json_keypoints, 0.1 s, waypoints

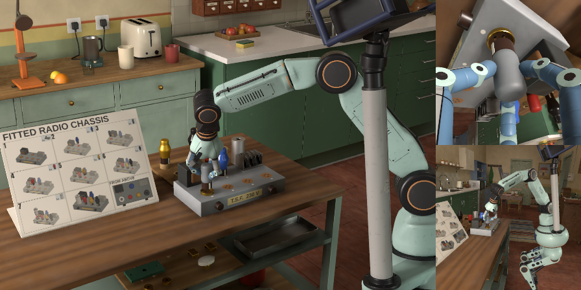R 448 348 126, 32 -19 -93, 95 8 31, 29, tips 0 -23 145, 19 11 145, -19 11 144. Base. Camera -838 1166 854, 77 -51 -39, -55 -83 0
{"arm": {"points": [409.7, 371.7, 237.9, 424.6, 346.5, 119.0, 470.7, 350.4, 133.8], "thumb": [0.0, -23.3, 145.1], "index": [19.1, 10.7, 145.1], "middle": [-18.9, 10.7, 144.0]}, "base": [0.0, 0.0, 0.000]}

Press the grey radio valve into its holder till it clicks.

{"arm": {"points": [410.0, 368.7, 234.2, 432.7, 344.3, 117.7, 464.9, 347.5, 128.2], "thumb": [0.0, -4.0, 135.9], "index": [-4.2, -4.2, 130.0], "middle": [1.3, -0.5, 132.9]}, "base": [-0.1, 0.0, 0.000]}
